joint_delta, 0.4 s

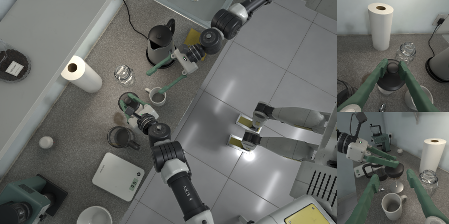R joints 104 15 -87 85 -13 -14 -103, 723 162 223, 51 81 -30, 86 -52 5, 71. L joints -41 136 48 96 -13 -15 -64, 799 276 188, 76 -31 -57, -38 -93 0, 25. Torso joints 438. Camera 579 353 1012, 6 -13 -99, -90 -43 0

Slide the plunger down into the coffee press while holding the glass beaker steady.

R478491505483532507500500 L489499502495510505488475
